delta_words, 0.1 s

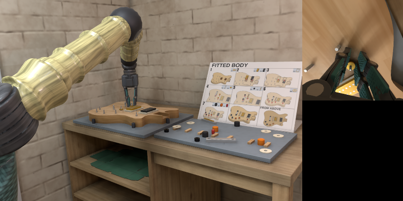R -120 297 1467, -1 100 0, 100 1 -3, 19. Camera 1257, -1 20 98, 100 6 0

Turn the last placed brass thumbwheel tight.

R right 7 near 1 cw 28 tipright 1 close 3
